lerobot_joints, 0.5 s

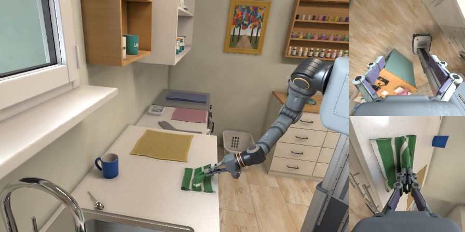R joints -42 20 115 -46 -52 -5, 331 -419 58, 57 -61 -56, 40 -38 83, 3. L joints 4 146 110 145 -77 11, 402 338 511, 0 0 -100, 0 -100 0, 106. Torso joints 928. Camera 1002 174 690, -56 -74 -38, -81 59 6
{"right_j1.pos": -41.9, "right_j2.pos": 19.7, "right_j3.pos": 115.1, "right_j4.pos": -45.5, "right_j5.pos": -51.9, "right_j6.pos": -5.1, "right_grip.pos": 2, "left_j1.pos": 3.6, "left_j2.pos": 145.9, "left_j3.pos": 110.0, "left_j4.pos": 145.0, "left_j5.pos": -77.2, "left_j6.pos": 11.4, "left_grip.pos": 100, "t1.pos": 927.5}

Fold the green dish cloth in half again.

{"right_j1.pos": -41.1, "right_j2.pos": 10.7, "right_j3.pos": 111.8, "right_j4.pos": -52.7, "right_j5.pos": -47.5, "right_j6.pos": -6.1, "right_grip.pos": 28, "left_j1.pos": 3.6, "left_j2.pos": 146.1, "left_j3.pos": 110.0, "left_j4.pos": 145.1, "left_j5.pos": -77.1, "left_j6.pos": 11.3, "left_grip.pos": 100, "t1.pos": 927.5}
